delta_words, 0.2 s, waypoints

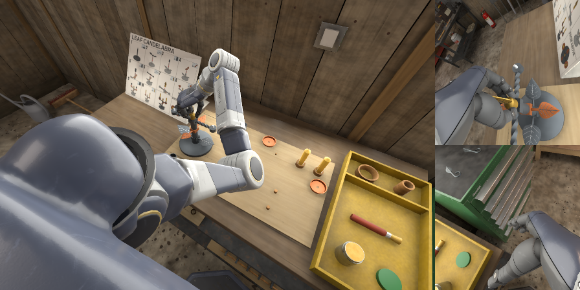R 474 485 -150, -2 72 69, 88 34 -33, 96, tips 15 -12 123, 21 106 124, 4 106 125, -13 107 122, -28 104 102. L -94 510 547, 0 100 0, 100 0 -6, 13, tips 15 -30 123, 24 -58 125, 6 -58 125, -10 -43 56, -22 -42 51. Base. Head 41 51. Camera 689, 0 78 62, 100 0 0

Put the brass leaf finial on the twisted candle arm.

R right 0 L down 2 close 13t500488496i499506498m500506498r500500500l500500500 B500500500 E500500
